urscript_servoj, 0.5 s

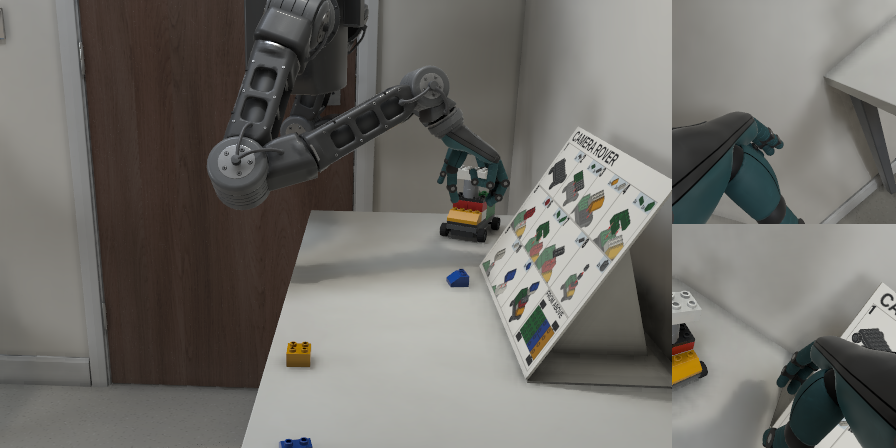R joints -18 39 3 144 29 -83 23, 378 -269 126, -2 1 -100, 99 11 -2, 49, tips 15 15 124, 24 78 126, 7 79 125, -10 40 66. L joints -27 11 -4 139 1 -74 11, 361 232 41, 1 0 -100, -100 0 -1, 96, tips 15 12 123, 21 -106 124, 4 -106 125, -13 -107 122. Torso joints 305. Base. Camera 359 -1556 449, -17 94 -29, 98 18 1
servoj([-0.3067, 0.6727, 0.0578, 2.5050, 0.5018, -1.4511, 0.4087]) # right
rq_move(126) # right
set_thumb([0.015, 0.015, 0.124]) # right
set_index([0.024, 0.078, 0.126]) # right
set_middle([0.007, 0.079, 0.125]) # right
set_ring([-0.010, 0.040, 0.066]) # right
servoj([-0.4779, 0.1900, -0.0621, 2.4262, 0.0211, -1.2890, 0.1933]) # left
rq_move(0) # left
set_thumb([0.015, 0.012, 0.123]) # left
set_index([0.021, -0.106, 0.124]) # left
set_middle([0.004, -0.106, 0.125]) # left
set_ring([-0.013, -0.107, 0.122]) # left
set_torso([0.305])
set_base([0.000, 0.000, 0.0000])

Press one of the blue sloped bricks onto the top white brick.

servoj([-0.3908, 0.5786, 0.1088, 2.5052, 0.2547, -1.5242, 0.6353]) # right
rq_move(125) # right
set_thumb([0.015, 0.014, 0.124]) # right
servoj([-0.4780, 0.1899, -0.0623, 2.4265, 0.0203, -1.2892, 0.1933]) # left
